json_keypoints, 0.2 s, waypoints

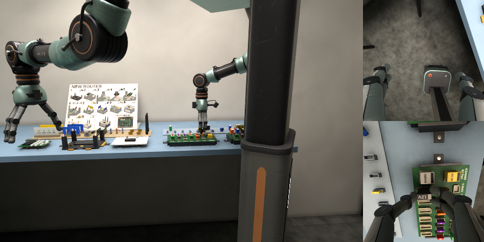R 257 -387 59, 0 1 -100, -54 84 1, 23, tips 0 -20 145, 12 20 146, -12 20 146. L 545 237 155, 0 0 -100, 0 -100 0, 126, tips 0 75 145, 12 -74 147, -12 -74 147. Base. Camera -186 606 334, 48 -85 -21, -87 -49 -1
{"right": {"points": [257.2, -387.4, 178.6, 268.8, -404.7, 58.4, 245.2, -368.4, 58.7], "thumb": [0.0, -20.1, 145.4], "index": [11.5, 20.3, 146.3], "middle": [-11.5, 20.2, 146.1]}, "left": {"points": [545.4, 237.2, 275.1, 545.1, 164.3, 155.0, 545.1, 310.4, 155.2], "thumb": [0.0, 75.1, 145.4], "index": [11.5, -74.1, 146.5], "middle": [-11.5, -74.1, 146.5]}, "base": [0.0, 0.0, 0.000]}

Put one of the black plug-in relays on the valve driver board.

{"right": {"points": [256.8, -388.1, 175.4, 264.4, -399.2, 55.3, 248.9, -375.3, 55.5], "thumb": [0.0, -16.3, 144.4], "index": [11.5, 18.0, 145.7], "middle": [-11.5, 18.0, 145.5]}, "left": {"points": [545.1, 237.3, 275.4, 544.8, 164.4, 155.3, 544.8, 310.5, 155.5]}, "base": [0.0, 0.1, 0.000]}
